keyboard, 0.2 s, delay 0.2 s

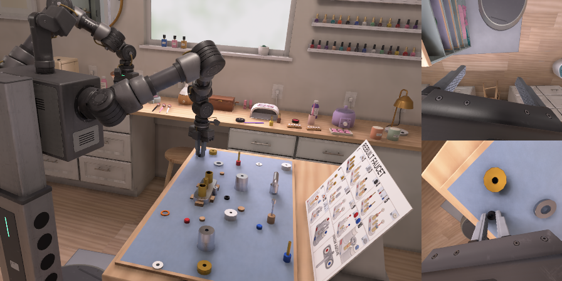R -11 593 1363, 0 100 0, 79 0 -61, 19. L -370 400 1531, 0 100 0, -90 0 45, 110. Base. Camera 619, 2 36 93, 100 -6 0

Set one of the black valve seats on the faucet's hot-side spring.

R> r13 s8 x7
